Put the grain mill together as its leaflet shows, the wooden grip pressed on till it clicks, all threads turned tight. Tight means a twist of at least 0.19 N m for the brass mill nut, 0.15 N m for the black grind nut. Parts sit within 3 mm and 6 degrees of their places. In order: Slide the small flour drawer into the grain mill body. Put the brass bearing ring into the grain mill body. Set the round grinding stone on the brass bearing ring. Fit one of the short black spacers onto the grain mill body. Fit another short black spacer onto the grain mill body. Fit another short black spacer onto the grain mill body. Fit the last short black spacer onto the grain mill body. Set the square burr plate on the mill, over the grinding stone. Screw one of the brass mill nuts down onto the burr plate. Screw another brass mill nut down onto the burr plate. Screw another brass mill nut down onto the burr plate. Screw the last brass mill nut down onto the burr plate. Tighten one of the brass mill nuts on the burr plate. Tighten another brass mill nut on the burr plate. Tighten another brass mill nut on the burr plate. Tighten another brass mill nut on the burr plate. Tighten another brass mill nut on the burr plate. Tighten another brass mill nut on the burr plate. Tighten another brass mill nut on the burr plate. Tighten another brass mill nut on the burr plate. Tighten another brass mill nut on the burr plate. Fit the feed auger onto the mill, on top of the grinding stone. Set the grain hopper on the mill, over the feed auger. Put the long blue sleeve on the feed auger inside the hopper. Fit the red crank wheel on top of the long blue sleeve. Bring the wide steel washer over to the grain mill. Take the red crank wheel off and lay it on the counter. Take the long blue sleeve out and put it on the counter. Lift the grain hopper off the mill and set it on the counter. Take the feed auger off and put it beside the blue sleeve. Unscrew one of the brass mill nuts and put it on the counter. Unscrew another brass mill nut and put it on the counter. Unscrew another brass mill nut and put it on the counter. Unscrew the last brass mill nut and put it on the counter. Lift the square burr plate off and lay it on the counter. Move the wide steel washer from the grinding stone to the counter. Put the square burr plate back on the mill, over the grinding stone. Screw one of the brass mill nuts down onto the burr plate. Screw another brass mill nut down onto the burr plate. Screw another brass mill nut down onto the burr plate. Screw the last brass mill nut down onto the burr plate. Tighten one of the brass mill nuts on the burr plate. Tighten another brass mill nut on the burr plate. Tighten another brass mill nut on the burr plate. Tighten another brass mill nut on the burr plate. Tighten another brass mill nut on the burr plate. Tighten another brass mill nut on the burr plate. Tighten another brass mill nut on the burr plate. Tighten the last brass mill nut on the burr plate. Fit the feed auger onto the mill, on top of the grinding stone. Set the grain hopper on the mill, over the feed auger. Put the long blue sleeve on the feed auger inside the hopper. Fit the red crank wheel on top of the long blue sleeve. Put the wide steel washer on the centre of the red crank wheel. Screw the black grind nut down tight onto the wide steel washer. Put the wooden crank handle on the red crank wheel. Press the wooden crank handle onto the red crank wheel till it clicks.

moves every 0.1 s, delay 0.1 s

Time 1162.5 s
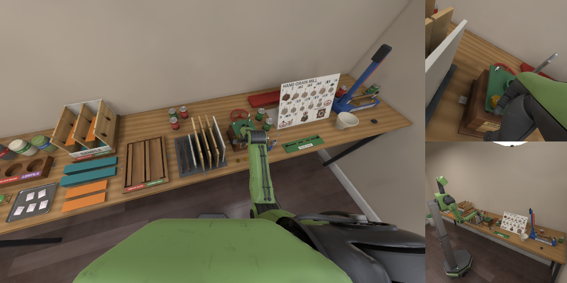C558 R542669355500600500500500600017t515522624i515566625m506543574r490540566e545633259 E500558

R492500514500497500500i500503501
R500500514500499500500i499504501
R506500511500502500500i499504501
R511500508500504500500
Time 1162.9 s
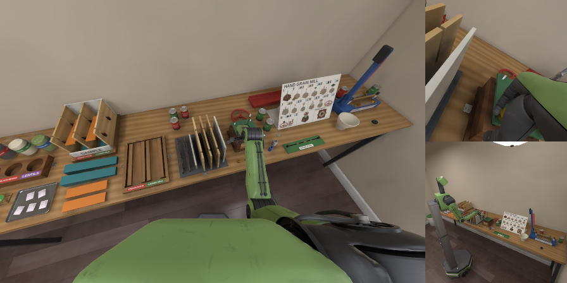C558 R539669359500600500497500600018t515522624i516567625m506543574r490540566e545632262 E500558

R515500505500505500500i499505500
R518500499500505500500
R517500492500505500500i499499499
R512500487i499496499
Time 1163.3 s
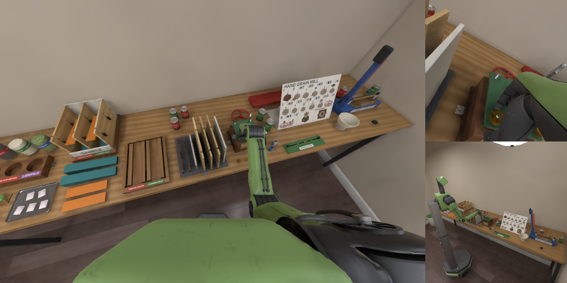C558 R545669361500600500503500600022t515522624i515576626m506543574r490540566e549632263 E500558

R503500485i499495499
R496500487500499500500i500495499
R491500490500497500500i501494500
R487500493500496500500i501493500
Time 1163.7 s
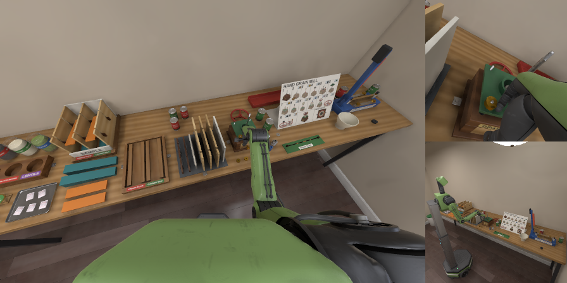C558 R546669356500600500505500600022t515522624i514575625m506543574r490540566e549633260 E500558

R483500498500495500500
R481500504500495500500
R485500511500496500500
R493501513i500503500
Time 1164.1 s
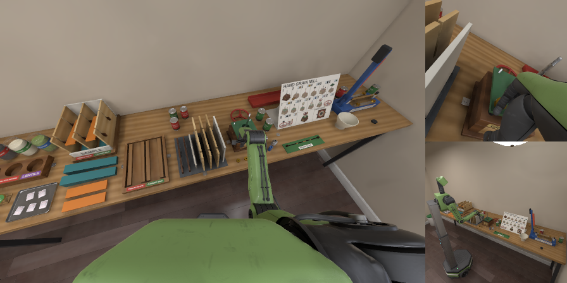C558 R541669355500600501499499600017t515522624i515566625m506543574r490540566e546633259 E500558

R501500514i500503500
R506500512500501500500i500505501
R511500509500503500500i499507501
R515500505500505500500i498507501
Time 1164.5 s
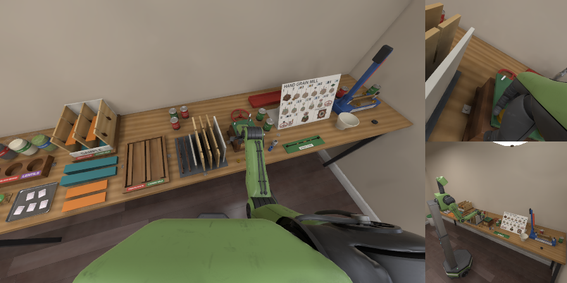C558 R540669360500600500498500600017t515522624i516566625m506543574r490540566e545632264 E500558

R519500500500505500500i497507501
R520500494500505500500
R514500487500504500500i499498500
R504500485i500496499
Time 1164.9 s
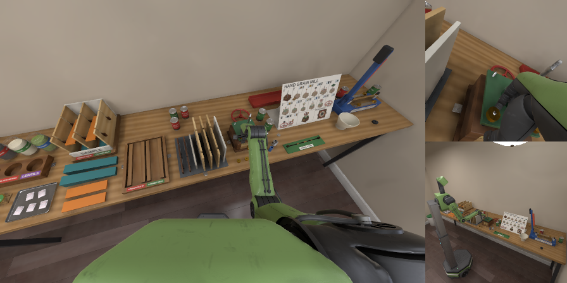C558 R545669360500600500504500600022t515522624i514576626m506543574r490540566e548632263 E500558

R495500487500499500500i500496499
R491500490500497499500i500496499
R487500493499496500500i502492499
R482500497499495500500i502488499
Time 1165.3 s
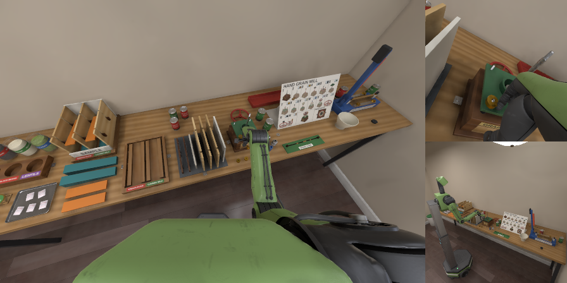C558 R546669356500600501504499600024t515522624i513580626m506543574r490540566e549633259 E500558

R477500501500494500500i503485499
R474500506500494500500i503484499
R473500511i504483498
R474500514i504483498
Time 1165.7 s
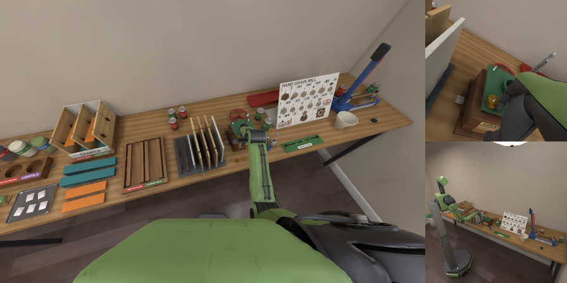C558 R542669356500600501500499600023t515522624i513577626m506543574r490540566e544633260 E500558

R476500513500498500500i503487498
R480499510500500500500
R485499506500502500500i502498500
R490499502500503500500i501502500
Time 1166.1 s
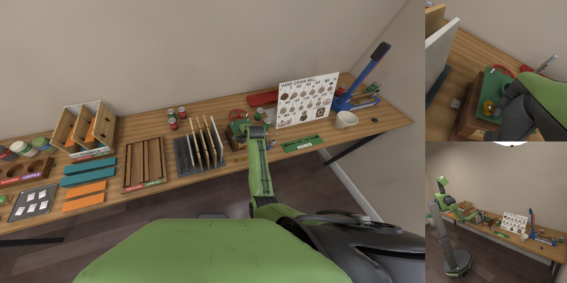C558 R541670361500600500500500600015t515522624i516561624m506543574r490540566e541632264 E500558

R494499496500503500500i501505501
R497499492500502501500i501506501
R497500490i502505501
R494500488i502503500
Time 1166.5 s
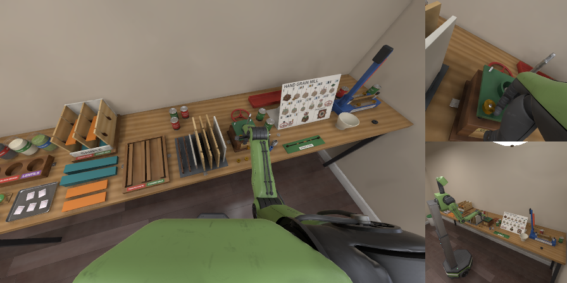C558 R547669359500600500506500600018t515522624i515567625m506544574r490540566e550632262 E500558

R489500488500497500500i501501500
R484500492500495500500
R480500497500494500500i503492500
R477500502500494500500i504488499
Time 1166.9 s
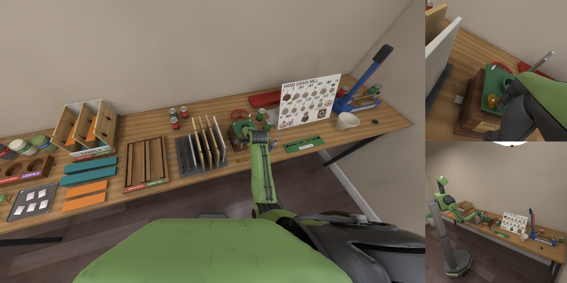C558 R545669355500600501504499600024t515522624i513579626m506543574r490540566e548633258 E500558

R474500507499494501500i504486499
R473500511i505485499
R474500514i505486499
R477500514500498500500
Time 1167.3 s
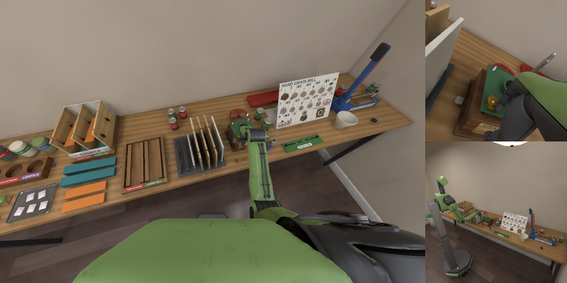C558 R541669358500600500500500600020t515522624i514572626m506543574r490540566e542633261 E500558

R481500511500500500500i504495499
R483499511500501500500i503500500
R482499514i502505501
R483499515501499500500i502509502
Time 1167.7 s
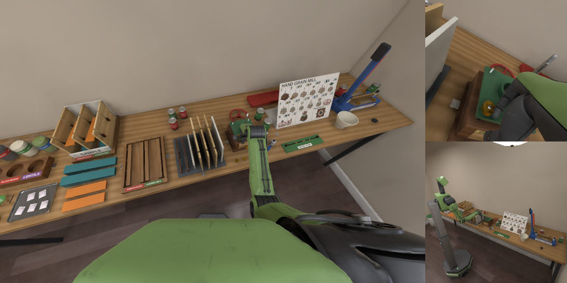C558 R543670361500600499502501600013t515522624i516559623m506543574r490540566e544631265 E500558

R484499512501499501500i502514503
R488501506i503508501
Ri499504500
R502499498i498502500
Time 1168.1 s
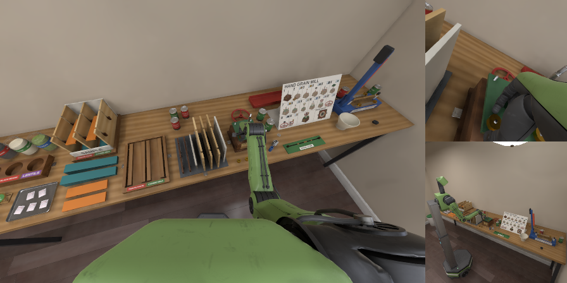C558 R544669364500600500502500600020t515523624i518571626m506543574r490540566e548630267 E500558

R504499498i497499500
Rt500499500i498500500
hold
R498500501
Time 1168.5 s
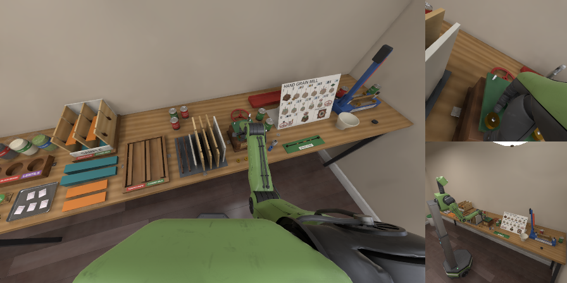C558 R543669364500600500502500600020t515522624i516572626m506543574r490540566e547630268 E500558

R499498500
R500495500
R499486501
R499478499
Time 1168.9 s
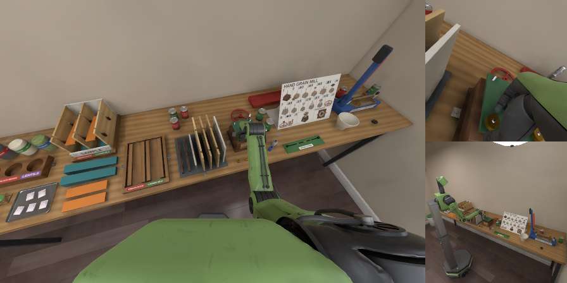C558 R543668364500600500501500600021t515522624i515572626m506543574r490540566e547630268 E500558

R499478489
R500486476
R500503465
R500518460
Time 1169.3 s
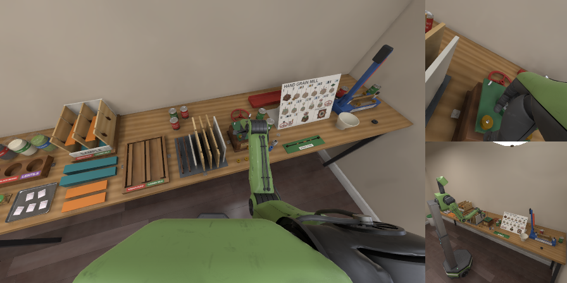C558 R543660360500600500501500600021t515522624i515572626m506543574r490540566e547631264 E500558

R499527459
R499530463
R499535473
R499538484
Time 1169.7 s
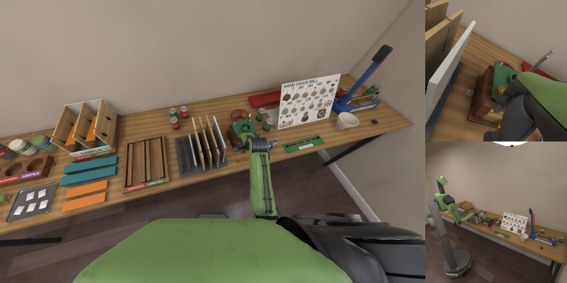C558 R543672342500600500501500600021t515522624i515572626m506543574r490540566e547635244 E500558

R500535493
R500528498
R500516500
hold
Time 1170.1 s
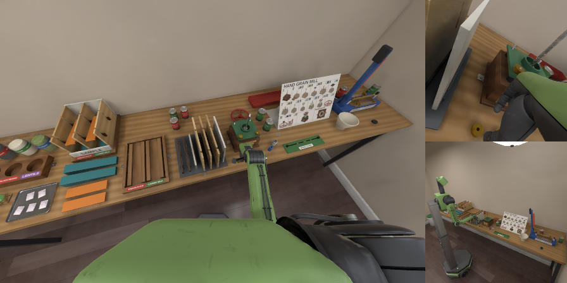C558 R543684339500600500501500600021t515522624i515572626m506543574r490540566e547636242 E500558

hold
hold
hold
R499515501500499500500t500499500i500501500
